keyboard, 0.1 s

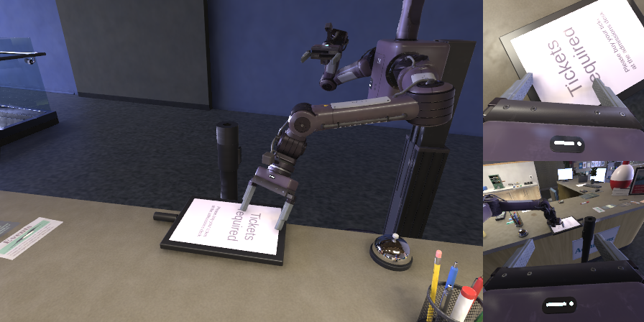R 297 127 1194, -51 24 -83, -85 -1 52, 110. L 49 461 643, -40 82 -41, -73 -1 69, 110. Camera 1363, 0 42 91, 100 1 0

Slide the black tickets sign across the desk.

L> w1
